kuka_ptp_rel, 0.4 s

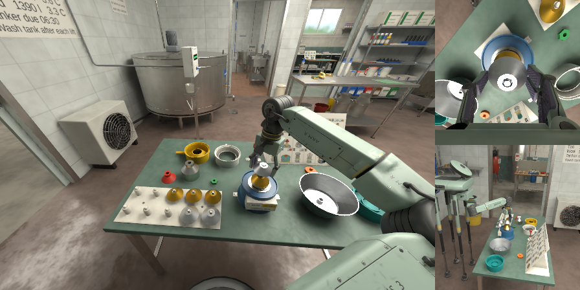R joints 73 103 -75 105 -74 101 -104, 668 -149 180, 0 0 -100, 65 76 0, 74. Torso joints 608. Base. Camera 244 5 588, 81 5 -58, 6 -100 0

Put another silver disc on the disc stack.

PTP_REL {A1 0.21, A2 -1.00, A3 -1.12, A4 0.91, A5 -1.12, A6 -0.94, A7 0.22}
GRIP(68.2)
